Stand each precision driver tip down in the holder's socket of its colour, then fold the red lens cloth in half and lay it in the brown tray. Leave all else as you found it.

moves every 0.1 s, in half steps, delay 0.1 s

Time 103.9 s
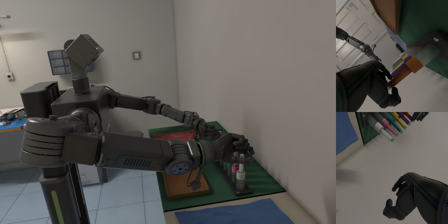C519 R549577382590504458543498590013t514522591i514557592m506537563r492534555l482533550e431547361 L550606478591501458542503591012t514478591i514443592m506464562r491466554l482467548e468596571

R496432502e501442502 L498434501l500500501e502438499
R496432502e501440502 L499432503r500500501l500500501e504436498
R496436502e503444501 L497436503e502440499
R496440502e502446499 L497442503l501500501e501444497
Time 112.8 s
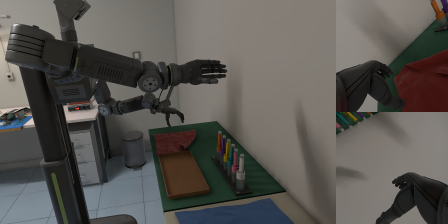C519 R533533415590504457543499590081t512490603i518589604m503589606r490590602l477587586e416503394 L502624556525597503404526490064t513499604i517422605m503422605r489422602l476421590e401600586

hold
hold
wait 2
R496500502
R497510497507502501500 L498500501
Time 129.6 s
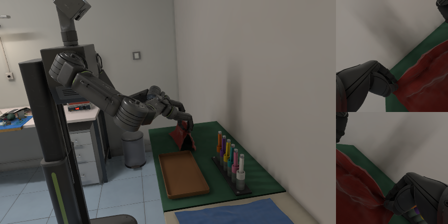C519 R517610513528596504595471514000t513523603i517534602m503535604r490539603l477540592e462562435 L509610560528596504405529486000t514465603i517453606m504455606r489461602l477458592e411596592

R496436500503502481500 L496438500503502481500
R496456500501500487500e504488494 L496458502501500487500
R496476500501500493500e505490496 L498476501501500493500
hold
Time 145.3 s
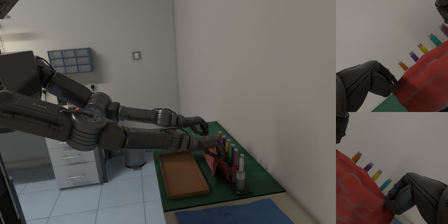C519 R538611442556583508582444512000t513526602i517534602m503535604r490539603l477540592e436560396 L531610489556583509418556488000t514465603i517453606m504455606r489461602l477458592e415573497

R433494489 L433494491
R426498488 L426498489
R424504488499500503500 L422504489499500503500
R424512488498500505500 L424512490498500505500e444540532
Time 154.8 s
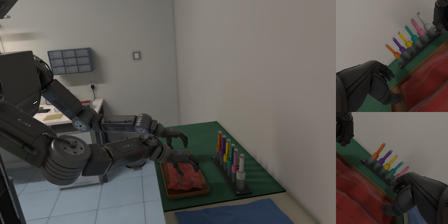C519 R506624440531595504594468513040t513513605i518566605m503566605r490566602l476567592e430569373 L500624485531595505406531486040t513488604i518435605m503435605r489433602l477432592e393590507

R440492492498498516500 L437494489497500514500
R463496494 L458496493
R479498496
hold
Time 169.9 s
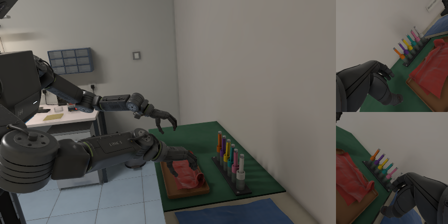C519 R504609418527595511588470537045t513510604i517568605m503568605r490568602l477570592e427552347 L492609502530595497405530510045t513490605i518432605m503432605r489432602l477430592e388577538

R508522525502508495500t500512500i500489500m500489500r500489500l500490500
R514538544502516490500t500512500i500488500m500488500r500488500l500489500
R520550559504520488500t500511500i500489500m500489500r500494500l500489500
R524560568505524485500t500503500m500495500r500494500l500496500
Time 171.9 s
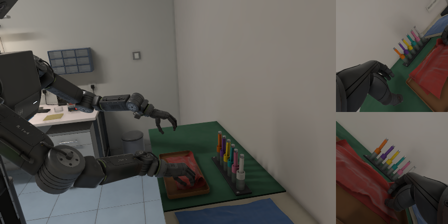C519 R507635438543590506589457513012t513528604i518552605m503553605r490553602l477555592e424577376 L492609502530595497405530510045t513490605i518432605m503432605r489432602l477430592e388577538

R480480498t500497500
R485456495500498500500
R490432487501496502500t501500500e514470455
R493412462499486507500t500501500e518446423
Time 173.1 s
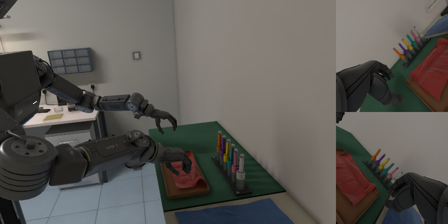C519 R501609418528595511588470536014t512526604i518552605m503553605r490553602l477555592e425554345 L492609502530595497405530510045t513490605i518432605m503432605r489432602l477430592e388577538

hold
hold
R505506511501502502500
R514516524500506504500
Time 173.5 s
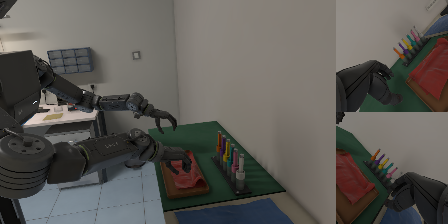C519 R502609418528595511588470536014t512526604i518552605m503553605r490553602l477555592e426554346 L492609502530595497405530510045t513490605i518432605m503432605r489432602l477430592e388577538

R527530545498514505500
R538540560497520508500
R545546572497522508500
R547548578497524508500
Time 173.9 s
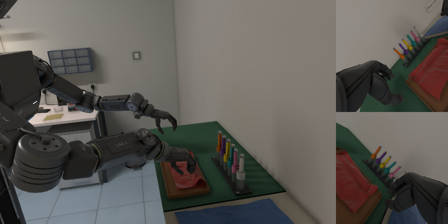C519 R507615426524597508592474528014t512526604i518552605m503553605r490553602l477555592e431558358 L492609502530595497405530510045t513490605i518432605m503432605r489432602l477430592e388577538

R548550580497524508500
R546550574499524507500
R537552554499518507500
R525552529498514505500
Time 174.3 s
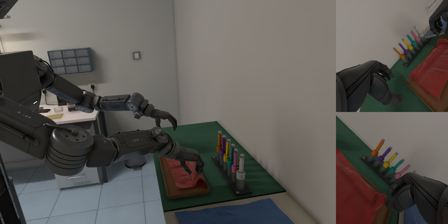C519 R515624438520598504596479517014t512526604i518552605m503553605r490553602l477555592e435562379 L492609502530595497405530510045t513490605i518432605m503432605r489432602l477430592e388577538

R514550507e499510565
R507546495
R504540490501500502500
R503536486
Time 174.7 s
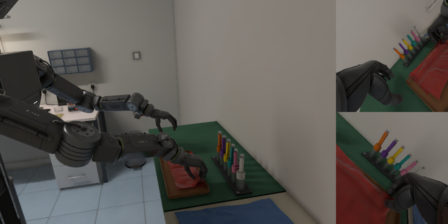C519 R517632439519598503597481514014t512526604i518552605m503553605r490553602l477555592e434564387 L492609502530595497405530510045t513490605i518432605m503432605r489432602l477430592e388577538

R502528484
R501514482
R498490484
R496464484499500498500
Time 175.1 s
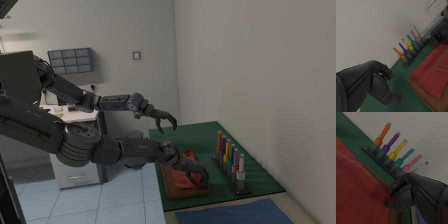C519 R518635437518598503597482514014t512526604i518552605m503553605r490553602l477555592e433565388 L492609502530595497405530510045t513490605i518432605m503432605r489432602l477430592e388577538

R488438481500498496500
R478420472501494493500
R459412452502484490500e496468374
R438414433504474488500e481462350
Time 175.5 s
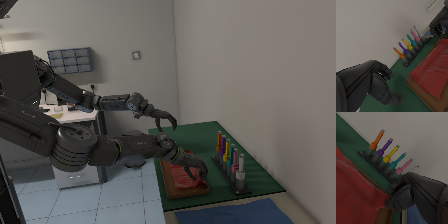C519 R516624433521598504596478517014t512526604i518552605m503553605r490553602l477555592e434562374 L492609502530595497405530510045t513490605i518432605m503432605r489432602l477430592e388577538

R425420423504468488500
R423428424504468490500
R435442438503474492500
R453458455502480495500
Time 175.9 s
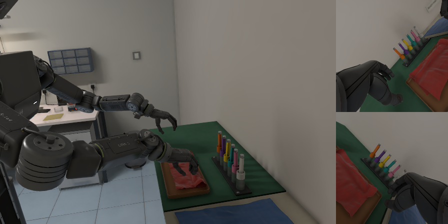C519 R505612421527596510590471532014t512526604i518552605m503553605r490553602l477555592e428556351 L492609502530595497405530510045t513490605i518432605m503432605r489432602l477430592e388577538

R471474473
L498500501
hold
hold
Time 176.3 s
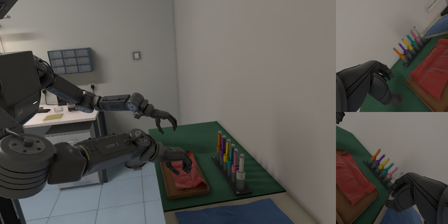C519 R501609418527596511588470537014t512526604i518552605m503553605r490553602l477555592e425553345 L492609502530595497405530510045t513490605i518432605m503432605r489432602l477430592e388577538

hold
R490492498t500494500i500507500m500506500r500507500l500507500
R481486497t500488500i500512500m500512500r500512500l500510500
R470476495t500485500i500514500m500514500l500513500
R461470495i500510500m500510500r500510500l500510500
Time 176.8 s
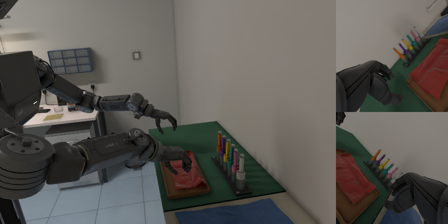C519 R500608417527596511588470537029t512519604i518561605m503561605r489561603l477562592e424553343 L492609502530595497405530510045t513490605i518432605m503432605r489432602l477430592e388577538

R462470496
R468474496
hold
R490490498
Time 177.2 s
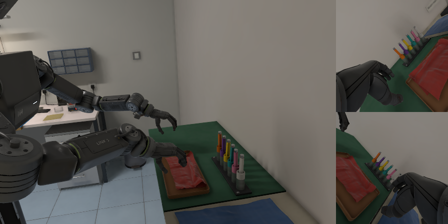C519 R494603417527595511588470537045t512510604i518568605m503568605r489568603l477570592e422551340 L491609502530595497405530510045t513490605i518432605m503432605r489432602l477430592e388577538

R496496500
hold
hold
hold
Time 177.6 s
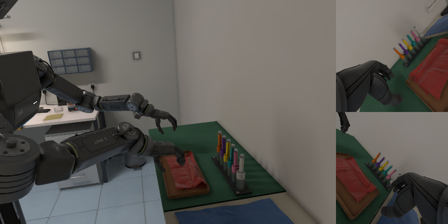C519 R494603417527596511588470537045t512510604i518568605m503568605r489568603l477570592e422551340 L492609502530595497405530510045t513490605i518432605m503432605r489432602l477430592e388577538

hold
hold
hold
hold
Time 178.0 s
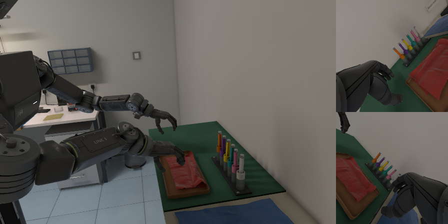C519 R494603417527596511588470537045t512510604i518568605m503568605r489568603l477570592e422551340 L492609502530595497405530510045t513490605i518432605m503432605r489432602l477430592e388577538

hold
hold
hold
hold
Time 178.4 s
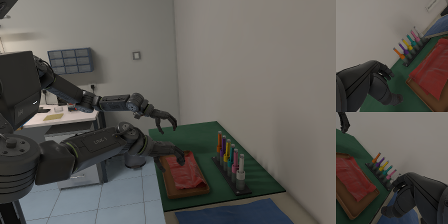C519 R494603417527596511588470537045t512510604i518568605m503568605r489568603l477570592e422551340 L492609502530595497405530510045t513490605i518432605m503432605r489432602l477430592e388577538

done
